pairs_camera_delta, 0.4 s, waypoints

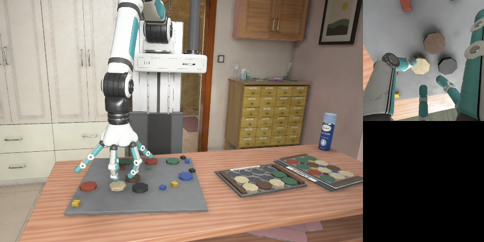R -181 147 786, -3 97 26, 51 24 -83, 54, tips 0 -35 147, 113 -37 129, 21 28 147, -21 28 147, -112 -36 130. Base. Camera 412, 4 -97 -26

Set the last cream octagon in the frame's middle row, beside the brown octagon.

position x=-9 y=+2 z=-1 rotation rx=+0.1 ry=-0.5 rz=-0.1 grip=+1 thumb thumb_x=+0 thumb_y=+0 thumb_z=+0 index index_x=-1 index_y=+0 index_z=+1 middle middle_x=+0 middle_y=+0 middle_z=+0 ring ring_x=+0 ring_y=+0 ring_z=+0 little little_x=-2 little_y=-1 little_z=-2
